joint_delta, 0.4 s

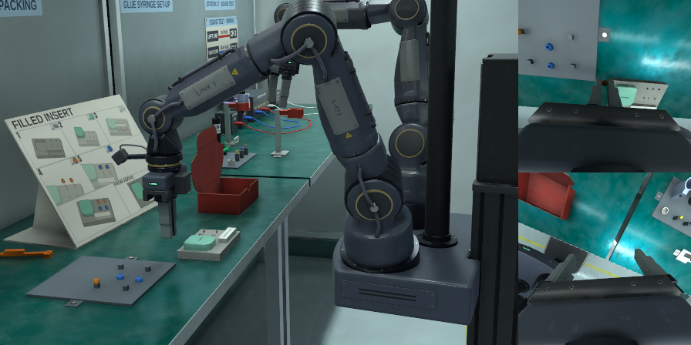R joints 2 8 6 84 -16 82 -32, 449 -267 1077, 14 10 -98, 60 -80 0, 110. L joints 15 14 -4 99 -21 62 -1, 415 379 913, 0 0 -100, 15 -99 0, 10. Torso joints 430. Base. Camera -254 1451 1321, 39 -89 -23, -92 -40 -3

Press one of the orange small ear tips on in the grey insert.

L396496537584473476671498 B500500500
